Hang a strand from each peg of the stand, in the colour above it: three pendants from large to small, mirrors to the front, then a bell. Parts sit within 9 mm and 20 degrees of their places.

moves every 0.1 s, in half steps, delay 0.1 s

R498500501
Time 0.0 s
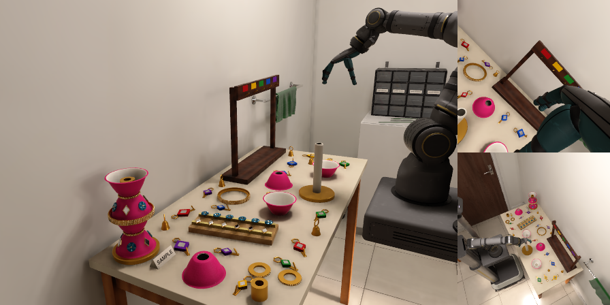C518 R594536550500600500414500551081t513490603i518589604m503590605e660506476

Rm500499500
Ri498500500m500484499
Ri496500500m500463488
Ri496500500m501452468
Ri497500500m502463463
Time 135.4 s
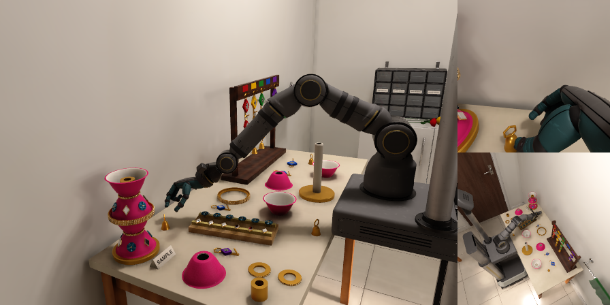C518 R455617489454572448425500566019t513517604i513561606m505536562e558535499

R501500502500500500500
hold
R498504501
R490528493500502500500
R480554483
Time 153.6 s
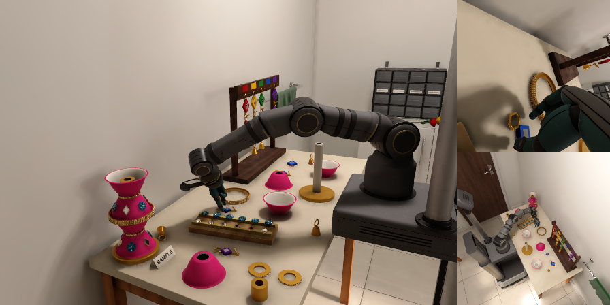C518 R493627508528596494513502599020t513517605i513562605m505537562e551549479

R490446503
R489436506
R491446504499502498500
R495468504
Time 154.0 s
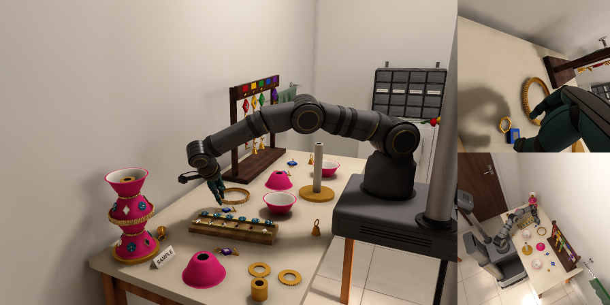C518 R492618509528596494513502599020t512516605i513562605m505536562e552546480

hold
hold
R501498502
hold
R501490502498496501500
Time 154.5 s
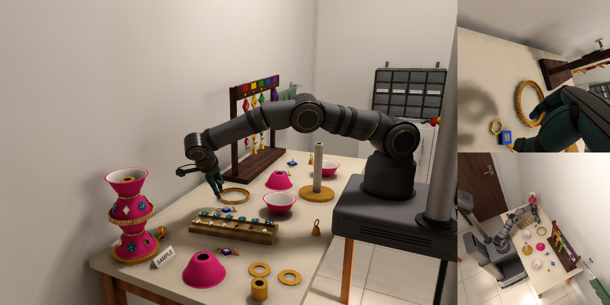C518 R491616509528596494514502599020t512516605i513562605m506536562e552547480

R501478502497492502500
R490464500491482504500
R473456498484470509500
R454464492478454514500i500499500
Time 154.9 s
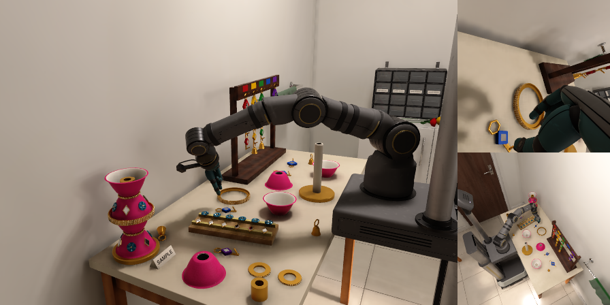C518 R490612509527596493507506600020t512516605i513562605m506536562e553543480

R440484483473438518500
R432504476471426522500
R432516469474420525500
R434520465478418527500t500501500
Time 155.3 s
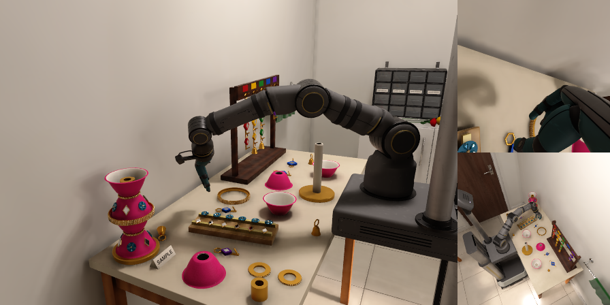C518 R479609505521597487469520593020t512516605i513562605m506536562e555537483

R438522461484418529500
R442522456490416530500
R446522451495416534500
R450518447504416535500
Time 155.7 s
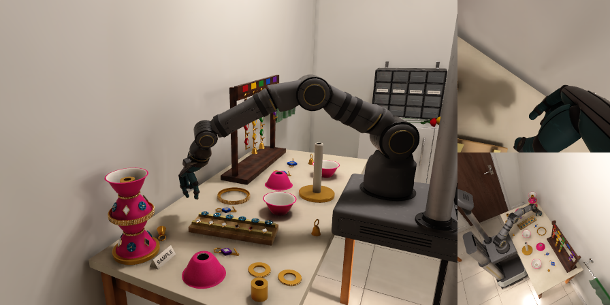C518 R467614497510599487421516559019t513517605i513561605m506536562e557534488

R455516444512418536500
R460512437525420536500
R467510432535424536500
R474506429544432535500
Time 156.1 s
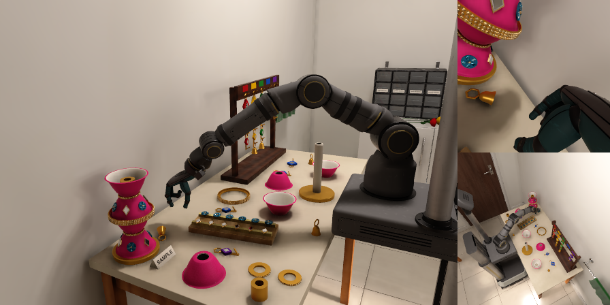C518 R459616487492600501401492514019t513517605i513561605m506536562e557534488

R482502426547442530500
R490500433546452525500
R495504446540464520500
R498502467529476516500
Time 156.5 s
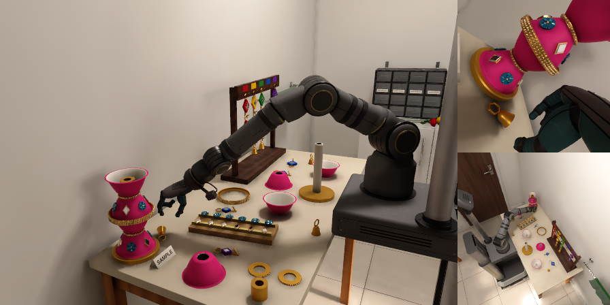C518 R455617475473593523405477478019t513517605i513561605m506536562e558535469

hold
hold
R500498503501500502500
hold
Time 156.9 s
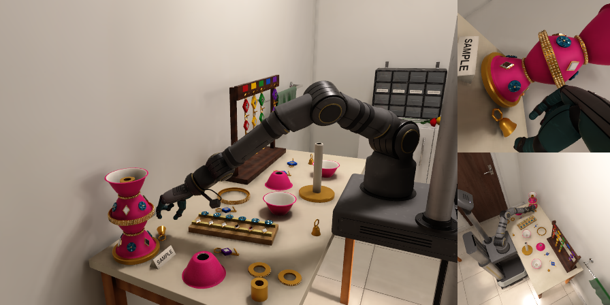C518 R455617473468591527407476472019t513517605i513561605m506536562e559537463

hold
hold
R489520498
R478538494502502499500
R472552493
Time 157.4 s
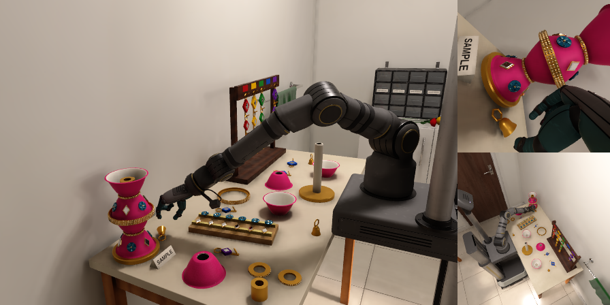C518 R455617473467590528407475472019t513517605i513561605m506536562e559538462

R475548496502502499500
R484538502
R491526504t500503500i500497500
R496514505t500505500i500495500
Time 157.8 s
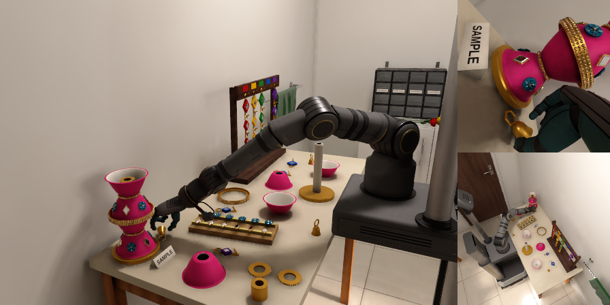C518 R450627472469590529407477472019t513517605i513561605m506536562e555549463

Rt500505500i500495500
Rt500505500i500494500
Rt500504500i500494500
Rt500504500i500494500
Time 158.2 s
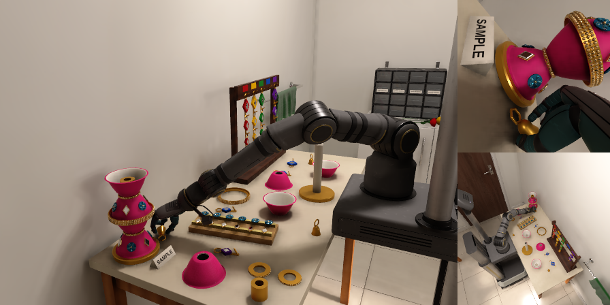C518 R450628473469590529407477472010t512523605i513555606m506536562e554549463

Rt500502500i500498500
Rt501503499i501495498m500500499
R500500503t501507498i501491497m500500498
Rt501511497i502489496m500500497
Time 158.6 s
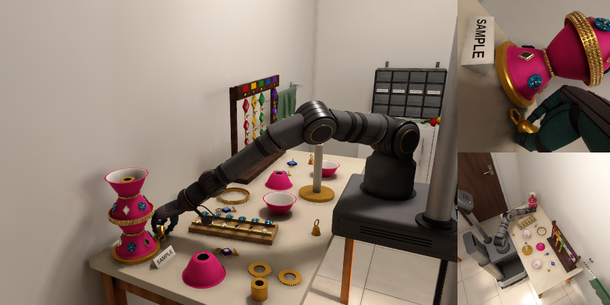C518 R450628473469590529407476472009t512524605i513554606m506536562e554549463

hold
R501498502t501511497i502490497m500500497
R501484502496502501500
R502470506487506502500m500500497
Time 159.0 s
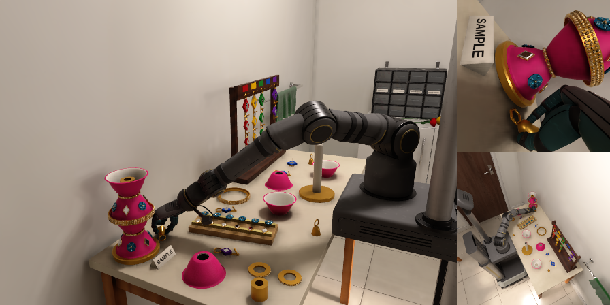C518 R450628473469590529407477472007t513524604i513552605m506537559e554549463

R512458529474512502500
R526456555460518503500e508438551
R543464588444524505500m500500497e512434566
R555474606433532510500e512440576
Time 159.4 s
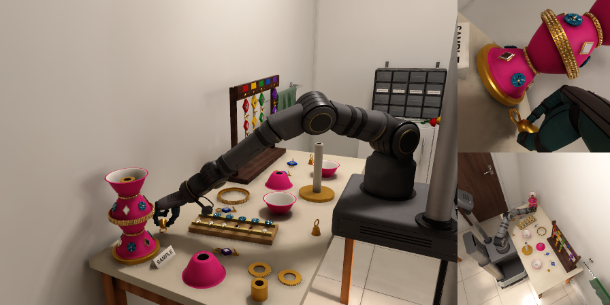C518 R451622476469593519406472482007t513525604i514552605m506537557e555542468

R563486618428538514500e513452580
R565490621427542520500e513462578
R570492620430546523500m500501499e513474570
R573492618434548525500e512480563
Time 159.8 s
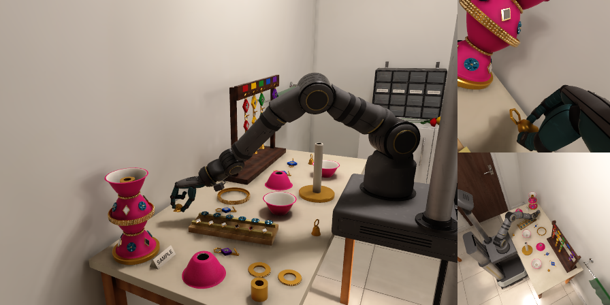C518 R463619497460590483409463520007t513525604i514552605m506537554e558532484

R576492615438552527500
R578490611442556529500
R579488608447560532500
R581486604451562534500
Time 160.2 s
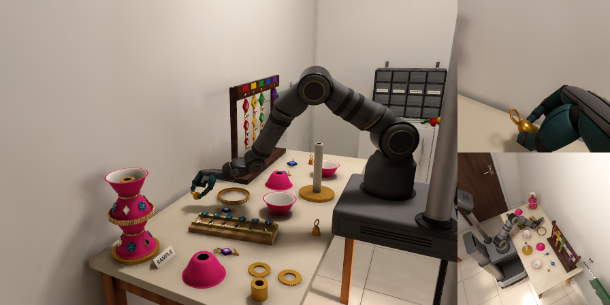C518 R475617517437571468429465561008t513525604i514552605m506538553e561529494

R581486602456564535500
R583484598461568534500e508496524
R584482595466570535500e506496515
R584480592471574534500
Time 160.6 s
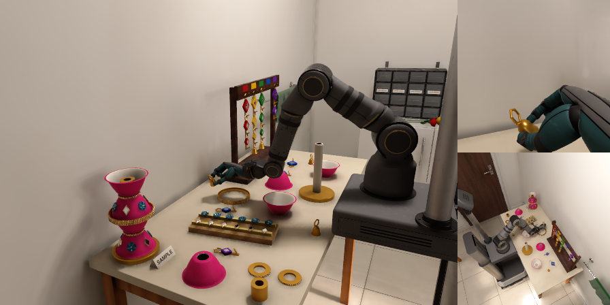C518 R487614533416551479461473588008t513525604i514552605m506538553e562529498

R584478589475576534500
R583478588480578533500
R584476585484580532500
R581476584489580528500
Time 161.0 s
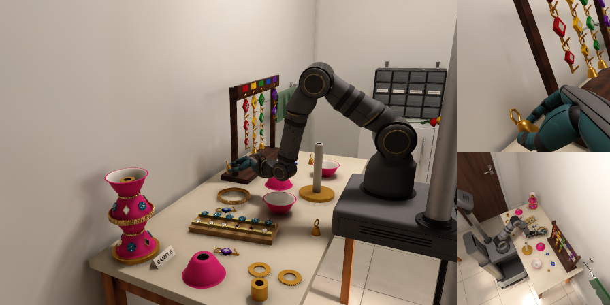C518 R502609550406531513509486599008t513525604i514552605m506538553e564528501

R580478583492578526500
R575480584496574521500
R560488577498564517500
R541494564498550511500
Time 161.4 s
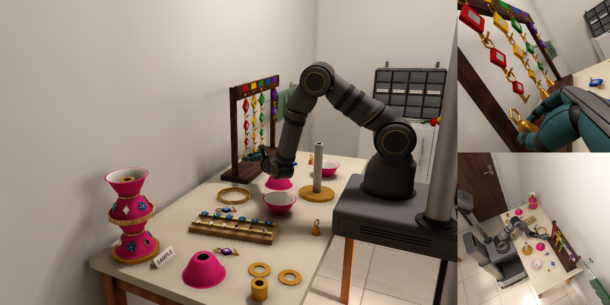C518 R517605566418518555555496583008t513525604i514552605m506538553e565528503

R520500540500530507500
R507500520500514503500
hold
hold
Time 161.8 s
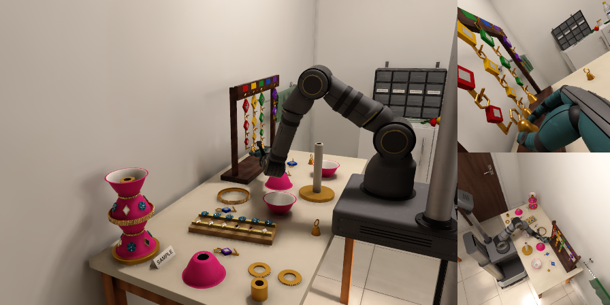C518 R523604575432514572573500569008t513525604i514552605m506538553e564530505

hold
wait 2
R491504504500508503500
R482508509499514506500
R474516512
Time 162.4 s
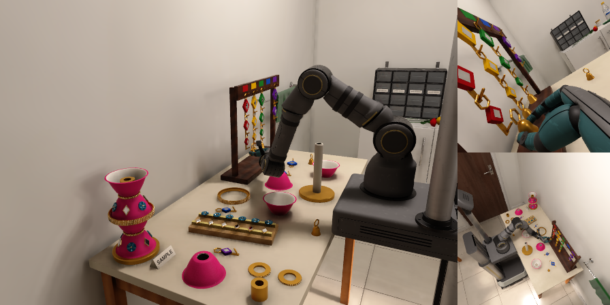C518 R523604576434513574574501567008t513525604i514552605m506538553e563531506

R474520515
R478520511498502501500t502511497i501490497m500500499
R486516508
R492508503
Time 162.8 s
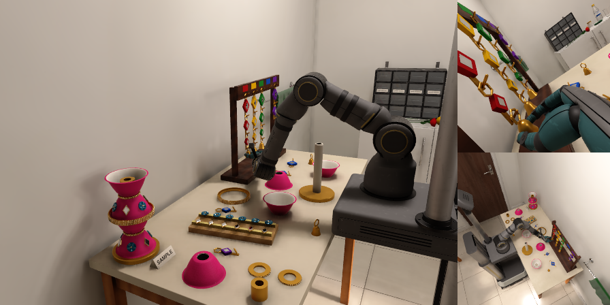C518 R519607578437512576577502564008t513525604i514552605m506538553e561535507

hold
hold
hold
R501500502t501505499i501495499
R501502502t499500500i500499500
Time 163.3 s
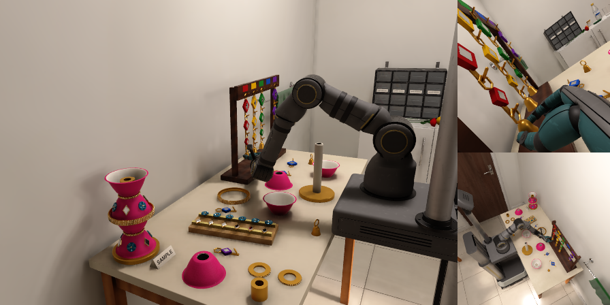C518 R518608578437513576577503563008t513525604i513552605m506538552e560537507

Rt500499500i500501500
R502498499t500498500i500501500
R508490494500498500500t500498500i500502500
R516480485497496500500t500497500i500503500
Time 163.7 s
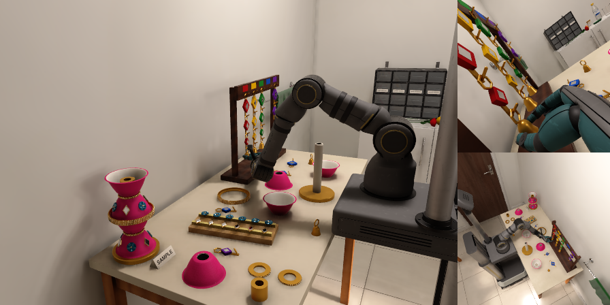C518 R518608578437513576577503564011t513522604i513554606m506538552e560536507

R528468474496492501500t500496500i500506500m500499504
R534462465493484500500t500499500i500502500m500499505
R523464450486472501500t500497500i500504500m500500505
R506474438477458500500m500500505
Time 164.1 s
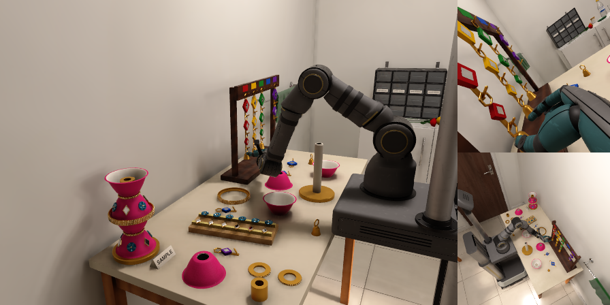C518 R523602572430516570571506570015t513520604i513559606m506537557e566526504

R486488425468444497500m500500505
R476502421461432492500
R468510414458426484500
R463514408458422477500
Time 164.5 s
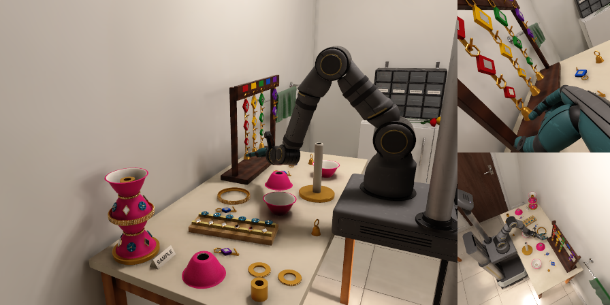C518 R519602559413528540546519587018t513518604i513561606m506537561e575517501

R462516399459422468500
R461520392463424460500
R461522382468426454500
R461522374474428449500
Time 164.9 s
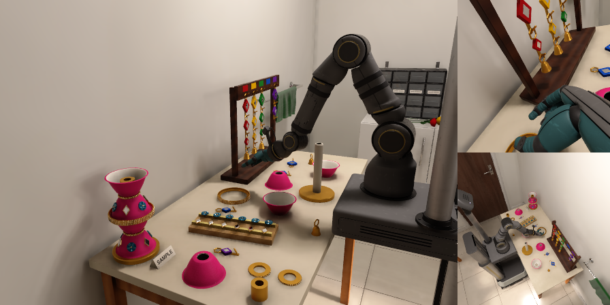C518 R512606536416552484505538592018t513518604i513561606m506537562e588508500

R461520367482430443500
R460520360490432440500
R461518352499434436500e462510463
R464518345511438434500e447518452
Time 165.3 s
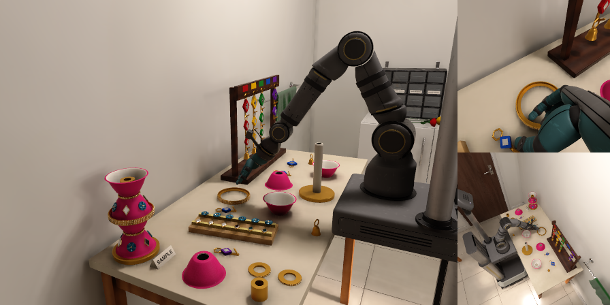C518 R506611510453573451483547587018t513518604i513561606m506537562e586508496

R468516344525442434500
R470514343539448438500
R471514342551456444500
R475514339560464453500
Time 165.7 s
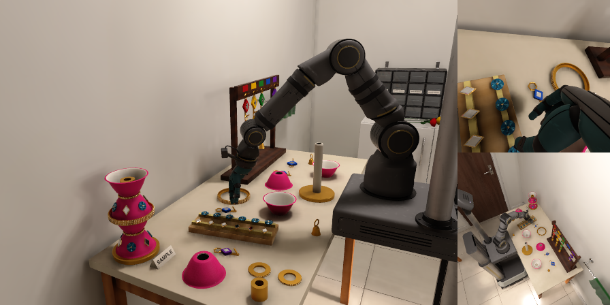C518 R502614483501592460471538588018t513518604i513561606m506537562e574514483

R475514336565472464500
R476516341568478474500
R479522366559486486500
R486526398547492492500
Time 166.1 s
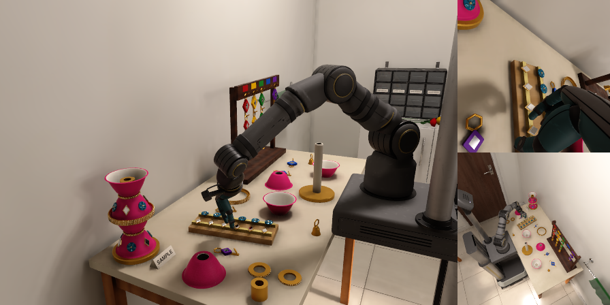C518 R498617459521598496463512592018t513518604i513561606m506537562e565526467

R492520443529496498500
R496510475
hold
hold
